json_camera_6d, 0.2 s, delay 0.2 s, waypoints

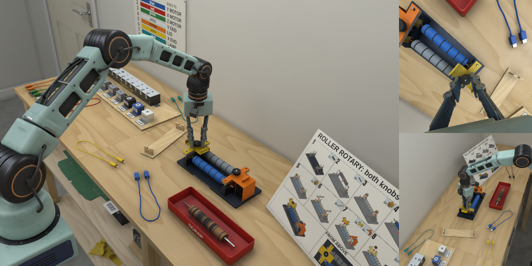R -9 29 1375, -2 83 56, -99 5 -11, 26. Base. Camera 888, 2 -83 -56
{"arm": {"position": [-0.009, 0.029, 1.375], "rotation": [0.123, 0.559, -0.820, -0.992, 0.054, -0.113], "gripper": 0.026}, "base": [0.000, 0.000, 0.000]}

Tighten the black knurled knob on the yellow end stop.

{"arm": {"position": [-0.010, 0.027, 1.376], "rotation": [-0.409, 0.505, -0.760, -0.912, -0.242, 0.330], "gripper": 0.037}, "base": [0.000, 0.000, 0.000]}
